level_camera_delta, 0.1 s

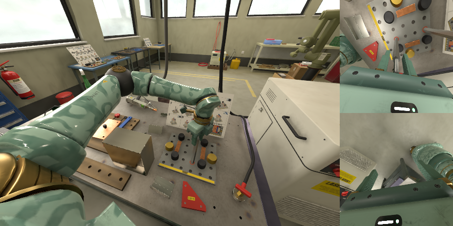R 505 357 -192, -1 100 -1, -85 -1 -53, 110. L 123 407 335, -1 100 0, 77 0 63, 34. Base. Head 33 37. Camera 608, 0 60 80, 100 0 0

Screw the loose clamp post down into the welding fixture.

R500500500 L499501500500465500500 B500500500
